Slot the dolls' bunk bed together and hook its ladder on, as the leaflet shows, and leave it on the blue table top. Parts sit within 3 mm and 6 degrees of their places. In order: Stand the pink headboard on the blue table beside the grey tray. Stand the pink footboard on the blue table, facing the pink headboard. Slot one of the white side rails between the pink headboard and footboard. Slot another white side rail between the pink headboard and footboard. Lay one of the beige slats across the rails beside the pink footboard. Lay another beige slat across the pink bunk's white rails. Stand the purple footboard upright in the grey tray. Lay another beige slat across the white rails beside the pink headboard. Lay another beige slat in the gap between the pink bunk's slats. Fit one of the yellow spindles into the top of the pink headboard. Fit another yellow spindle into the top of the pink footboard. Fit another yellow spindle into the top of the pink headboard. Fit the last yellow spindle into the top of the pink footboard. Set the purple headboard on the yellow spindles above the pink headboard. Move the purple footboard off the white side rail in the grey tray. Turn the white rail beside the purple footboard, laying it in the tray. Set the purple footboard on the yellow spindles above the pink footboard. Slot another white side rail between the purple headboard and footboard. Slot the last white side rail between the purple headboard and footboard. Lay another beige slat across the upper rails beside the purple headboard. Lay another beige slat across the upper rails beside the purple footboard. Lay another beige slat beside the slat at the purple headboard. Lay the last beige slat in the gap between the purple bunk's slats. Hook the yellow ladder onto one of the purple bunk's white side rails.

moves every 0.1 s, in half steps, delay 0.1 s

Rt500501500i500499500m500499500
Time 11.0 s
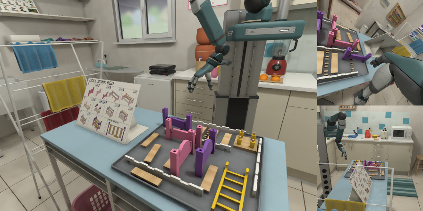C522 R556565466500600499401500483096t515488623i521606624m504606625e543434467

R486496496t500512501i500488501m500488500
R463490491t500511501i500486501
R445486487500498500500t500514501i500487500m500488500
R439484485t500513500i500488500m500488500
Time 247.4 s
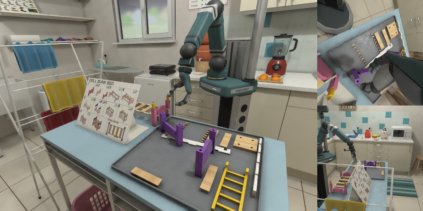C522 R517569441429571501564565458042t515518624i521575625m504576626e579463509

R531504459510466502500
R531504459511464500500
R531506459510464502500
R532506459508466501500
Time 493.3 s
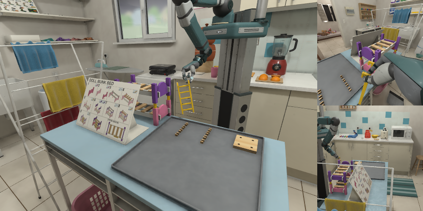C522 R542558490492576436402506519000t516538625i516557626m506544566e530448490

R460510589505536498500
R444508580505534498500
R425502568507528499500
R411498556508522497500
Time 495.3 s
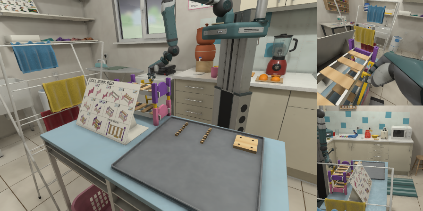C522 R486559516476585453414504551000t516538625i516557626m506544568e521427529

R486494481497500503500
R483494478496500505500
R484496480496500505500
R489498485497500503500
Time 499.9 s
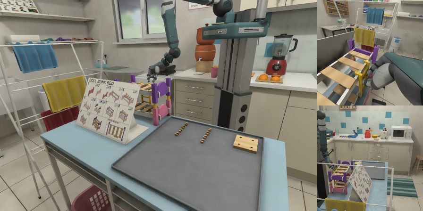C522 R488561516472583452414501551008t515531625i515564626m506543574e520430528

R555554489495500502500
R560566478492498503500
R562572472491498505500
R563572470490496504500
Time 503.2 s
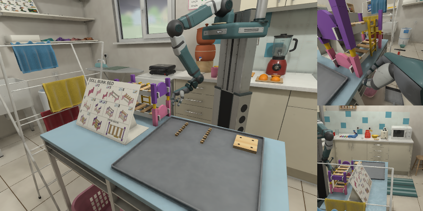C522 R529596503473571435410506544007t515531625i515563626m506543574e525484511

R562440528499502502500
R554444525499504502500
R542458518
R528472510
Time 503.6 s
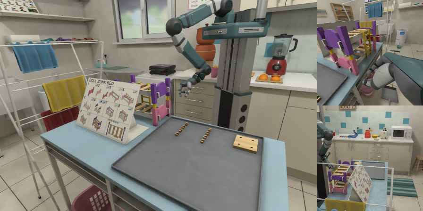C522 R540584509471571436411505546007t515531625i515563626m506543574e524483513

R516486504
hold
hold
R500500500
Rt500495500i500505500
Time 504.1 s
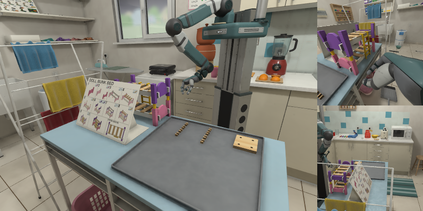C522 R542583509471571436411505546007t515531625i515563626m506543574e524483513

Rt500484500i500517500
hold
hold
hold
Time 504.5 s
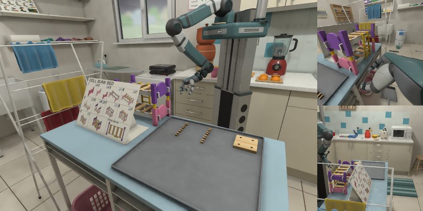C522 R542583509471571436411505546028t515517625i515578626m506543574e524483513

Rt500498500
hold
hold
hold
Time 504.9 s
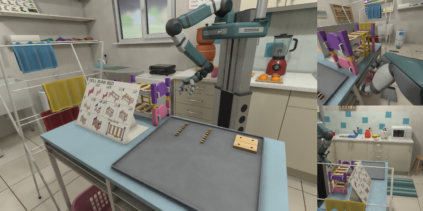C522 R542583509471571436411505546032t515514625i515580626m506543574e524483513

hold
hold
hold
hold
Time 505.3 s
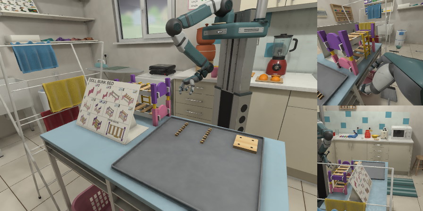C522 R542583509471571436411505546032t515514625i515580626m506543574e524483513

done
